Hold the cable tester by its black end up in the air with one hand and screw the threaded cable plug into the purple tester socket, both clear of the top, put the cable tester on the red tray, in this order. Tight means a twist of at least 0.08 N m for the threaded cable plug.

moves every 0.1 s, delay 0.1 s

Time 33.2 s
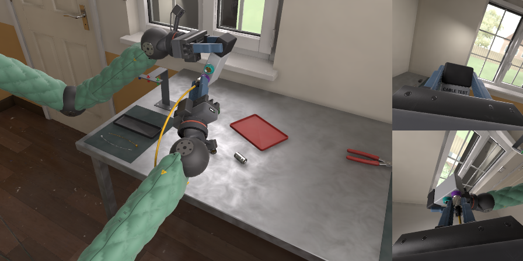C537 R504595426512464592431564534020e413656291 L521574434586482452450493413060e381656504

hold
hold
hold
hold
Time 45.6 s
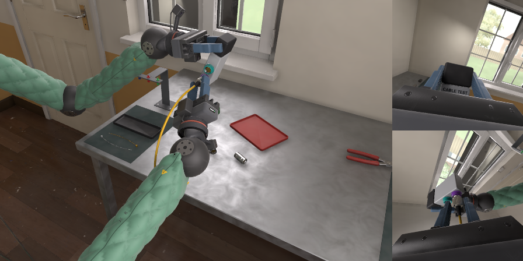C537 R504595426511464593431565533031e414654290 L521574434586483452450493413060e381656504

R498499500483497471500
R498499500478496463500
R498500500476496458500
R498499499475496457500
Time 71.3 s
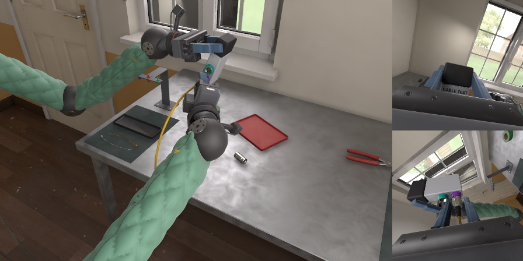C537 R504596427493502600490599497031e429633281 L521574434586483452450493413060e381656504

R498500500473496454500
R499499499473496454500
R499500499473496454500
R499499499473496455500
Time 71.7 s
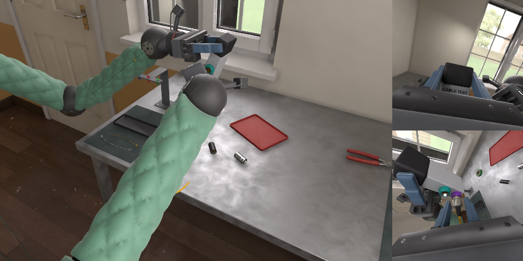C537 R504596427504544590556573461031e439609274 L521574434586483452450493413060e381656504

R499499499473496455500
R500499499474496455500
R501498499474496455500
R500498499475496457500
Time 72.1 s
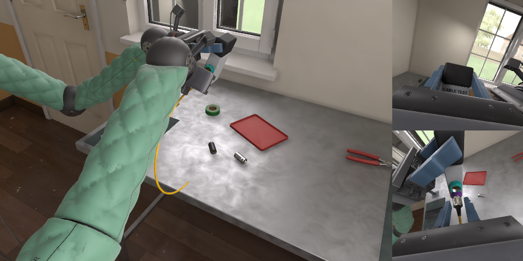C537 R505597426533562571586512450031e443595272 L521574434586483452450493413060e381656504

R500498499476497459500
R500498499479497463500
R499497500482497469500
R499497500487498476469
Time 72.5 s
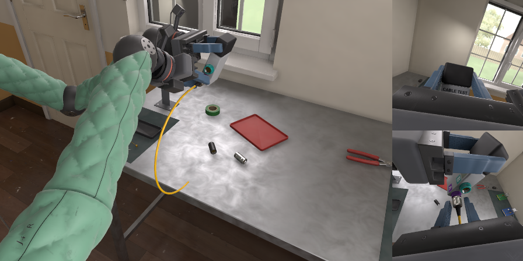C537 R505596426565554553575446462031e446586274 L521574434586483452450493413060e381656504

R499498500493499487500
hold
hold
R498499499502501503500
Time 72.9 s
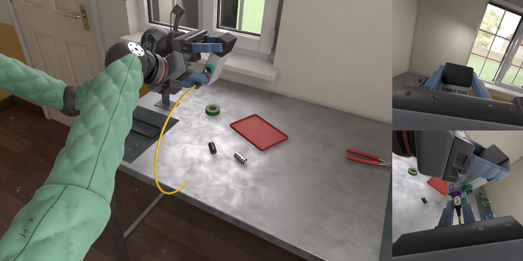C537 R505596426573547549565431469020e447585275 L521573434586483452450493413060e381656504

R498499499506501511500
R498499500512502521500
R498500500519504532500e498509500
R498499500523504540500
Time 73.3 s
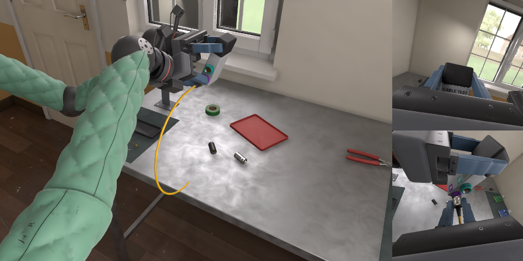C537 R505596426558558557581461457020e446587274 L521574434586482452451493413060e381656504

R498499500525504543500
R498499500524505543500
R498499500524505543500
R498499500524505542500
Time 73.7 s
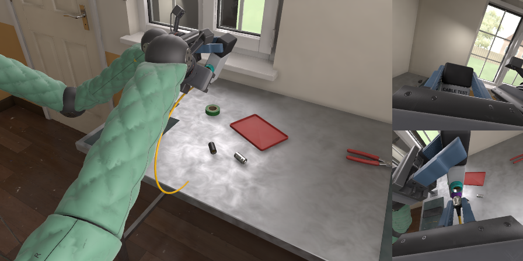C537 R504596427525561575583526451020e444594273 L522573434586482453451493413060e381657503

R498498500525506543500
R499498500524505543500
R499498500524505544500
R499498500524505544500
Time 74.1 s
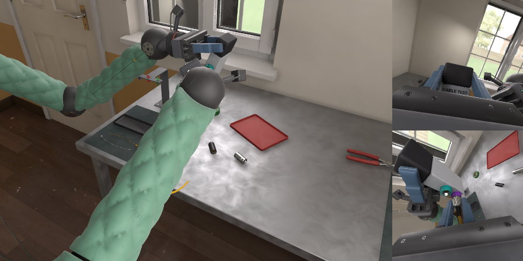C537 R504596427496530595534590473020e436617276 L521573433586482452451493413060e381656503

R499498500524505543500
R500498500524505543500
R500497500525505544500
R500498500522504540500
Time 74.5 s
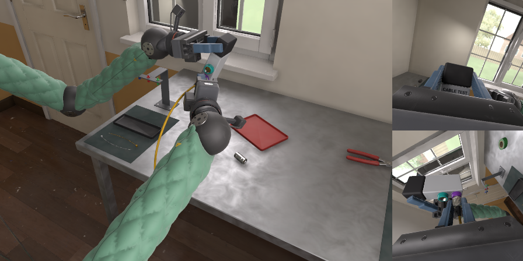C537 R504595427496489599469595510020e425639283 L521573433586482452450493413060e381656504

R500498499518504533500
R500498499512503523500
R500498499506501511500
hold
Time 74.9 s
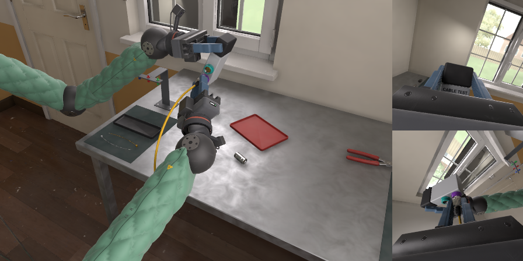C537 R504595427507469595439574528020e418650287 L521573434586483452451493413060e381656504

hold
R499499499500501500500
hold
R499498500
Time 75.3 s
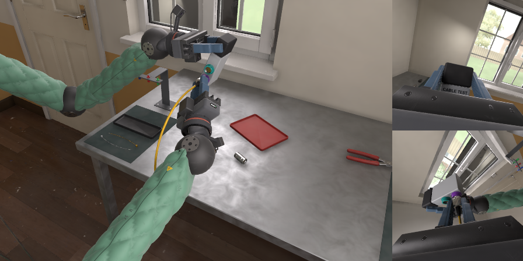C537 R504595427507469595439574529020e418650287 L521574434586482452451493413060e381656504

hold
hold
hold
R499498499500500500511
hold
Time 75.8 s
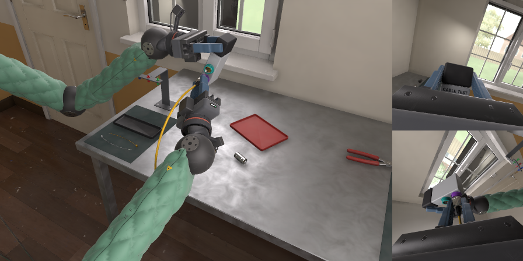C537 R504595427507469595439574529020e418650287 L521573434586482452451493413060e381656504

hold
hold
R498499500499500498500
R498499500494499489500
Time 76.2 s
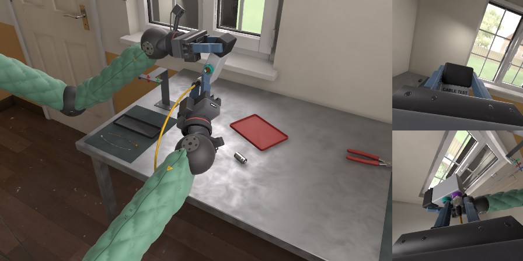C537 R504595427507469595439574528031e418650287 L521574434586483452450493413060e381656504

R498499500488498478500
R499498500482497469500
R498500500478497462500e529458492
R498499499476496459500
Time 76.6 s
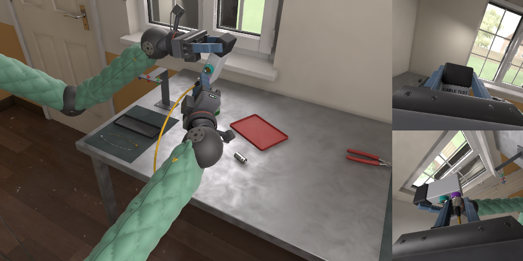C537 R504595427496490599470595509031e427636281 L521574434586483452450493413060e381656504

R498499500475496458500
R499498499474496456500
R499500499474496456500
R499499499474496455500
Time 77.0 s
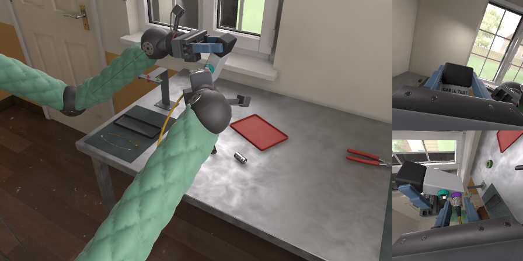C537 R504596427497531595535589472031e437613275 L521574434586483452450493413060e381656504

R499500499474496457500e516458499
R499499499474496457500
R500499499475496457500
R500499499475497457500
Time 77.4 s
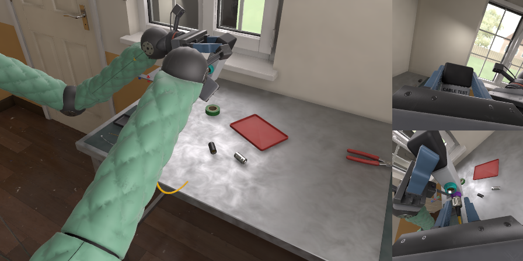C537 R505596426523559577581533451031e443595272 L521574434586483452450493413060e381656504

R500498499475497457500
R500497500477496460500
R500498500479497464500
R500498499482498468500
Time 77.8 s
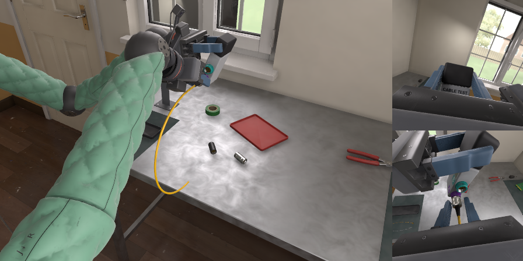C537 R505596426554560559584469455031e445587273 L521574434586483452450493413060e381656504

R499498499485498474469e504493506
R498498500491498484500
R499498500
hold
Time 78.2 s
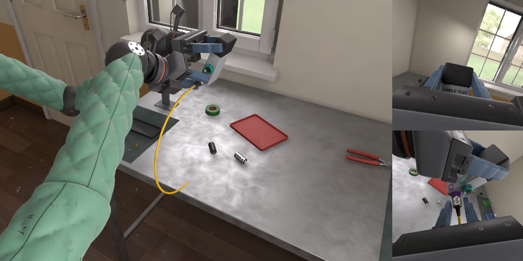C537 R505596426573547550565431469020e447583275 L521573434586483452450493413060e381656504

R499499499501501502500
R498499499505501509500
R498499500510502518500
R498499500517503529500
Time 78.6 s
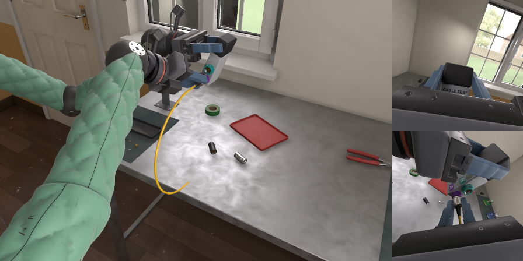C537 R505596426569551551571439465020e446584275 L521574434586482452451493413060e381656503

R498499500522504538500
R498499500524505542500e495520498
R498499500525505543500
R498499500525505543500
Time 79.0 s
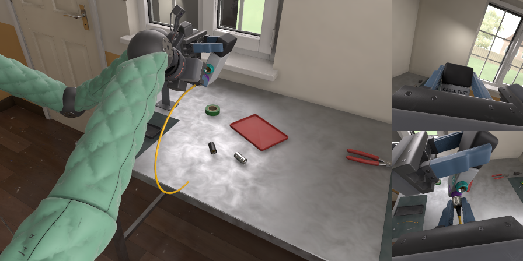C537 R505596427538563568587502450020e444592273 L522573434586482453451493413060e381657503

R498498500525505543500
R499498500524505542500
R499498500525505543500
R499498500525505543500
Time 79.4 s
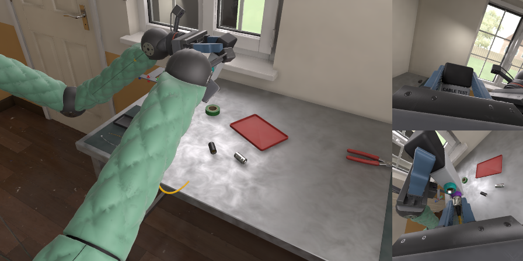C537 R504596427505546589559570460020e439610274 L521573433586482452451493413060e381656503

R499497500524505544500
R499497500524505544500
R500498500524505543500
R500498500524505544500
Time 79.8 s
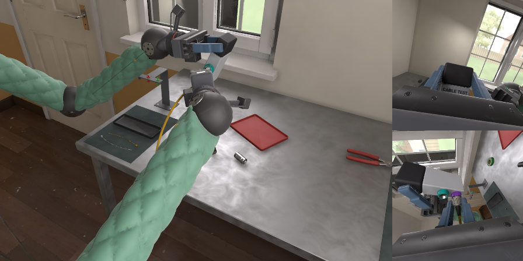C537 R504595427492507599498600493020e429632280 L521573433586482452451493413060e381656504

R500497500523505543500
R501498499519504536500
R501498499514503525500
R500499499508502514500
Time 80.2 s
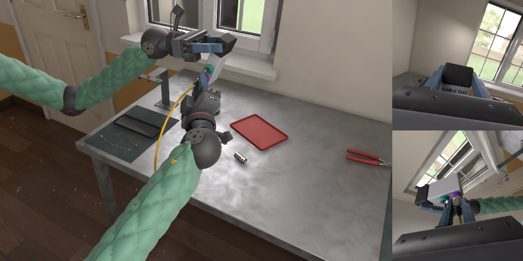C537 R504595427504473596445580524020e419648286 L521573434586482452451493413060e381656504

hold
R500498499500500501500
hold
hold
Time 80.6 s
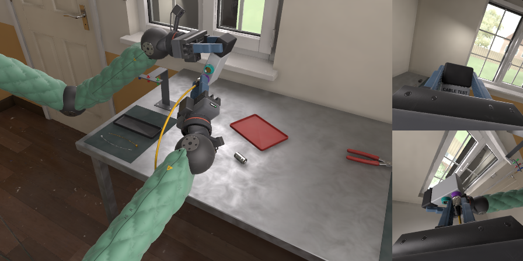C537 R504595427507469595439574528020e418649286 L521574434586482452451493413060e381656503

R499498500500500500511
hold
hold
hold
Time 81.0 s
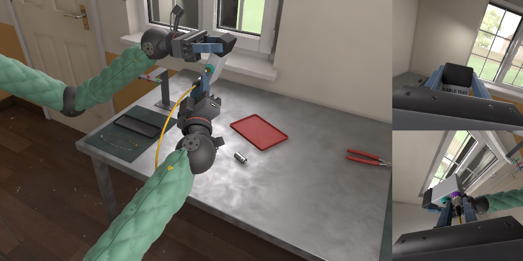C537 R505595427507469595438574528031e418649287 L521574434586483452451493413060e381656504

R498499499499500498500
R498499499494500489500
R498499500488498478500
R498498500482497469500
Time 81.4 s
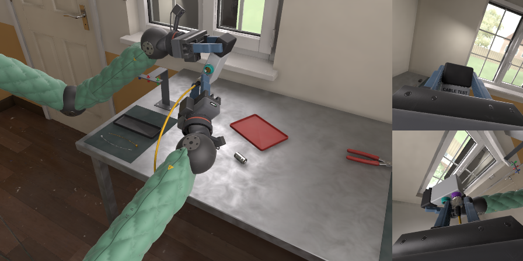C537 R504595427503475597448582523031e422644284 L521574434586483452450493413060e381656504

R498500500478497463500
R498499499476496458500
R498499499475495457500e527452493
R499499500474496456500
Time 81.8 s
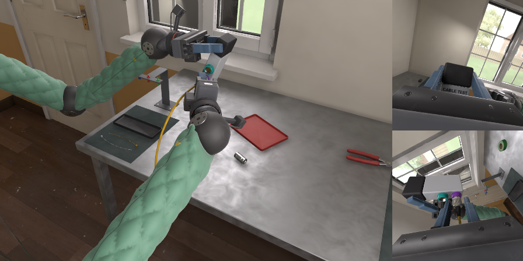C537 R504596427493510599502600490031e433624278 L521574434586483452450493413060e381656504

R499500500474496456500
R499499499474496456500
R500500498475497458500
R500499499475496457500
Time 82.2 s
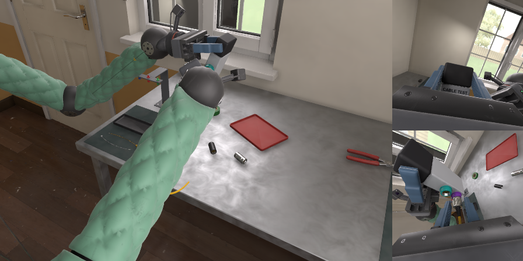C537 R504596427508548587563566458031e441602273 L521574434586483452450493413060e381656504

R500498499474496457500
R499498499474497456500
R500498500475496457500
R500498500477496460500
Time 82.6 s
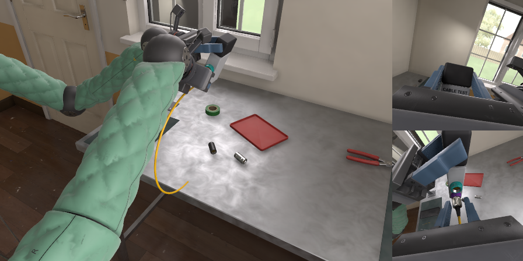C537 R505597426542562566587495450031e445587273 L521574434586483452450493413060e381656504

R500498499479497463500
R499498499482498469500
R499498499485498474469
R499498500491499484500
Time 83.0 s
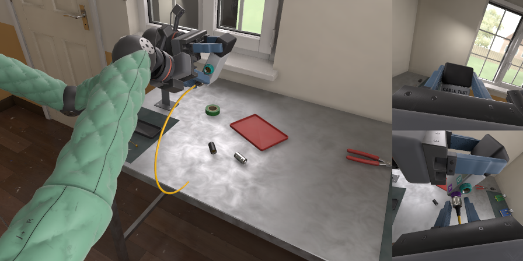C537 R505596426567553552574444463031e447584275 L521574434586483452450493413060e381656504

hold
hold
R499498499501500501500
R499498499505501508500e500501500
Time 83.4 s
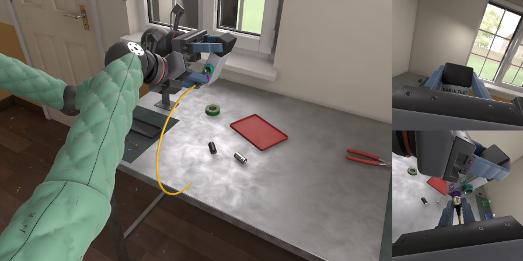C537 R505596426573547549565431469020e447583275 L521573434586483452450493414060e381656504

R498499500510502518500
R498499500517503529500
R498499500523504539500
R498499500525505542500e495520498
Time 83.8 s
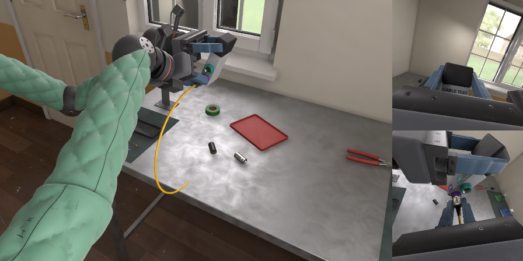C537 R505596426556559558583465456020e446586273 L521573434586482453451493413060e381657503

R498499500525505542500
R498498500525505543500
R498498501525505543500
R499498501525505543500
